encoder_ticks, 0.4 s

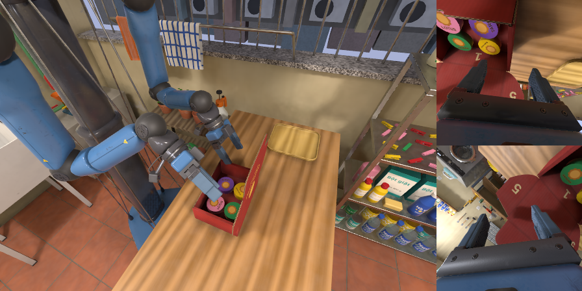R joints -24 -12 133 -30 -73 -28, 491 -146 1141, 81 -15 -56, -38 60 -71, 80. L joints -24 -12 123 -8 -77 17, 455 85 1029, 56 -10 -82, 12 99 -4, 80. Torso joints 830. Base. Camera 631 -379 1574, -32 63 -71, 91 41 -5
1772,1914,3565,1710,1212,1726,80,1780,1914,3448,1959,1170,2238,80,830,0,0,2048

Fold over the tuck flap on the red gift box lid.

1682,1936,3515,1609,1355,1527,80,1901,1857,3419,2079,1524,2029,80,830,0,0,2048
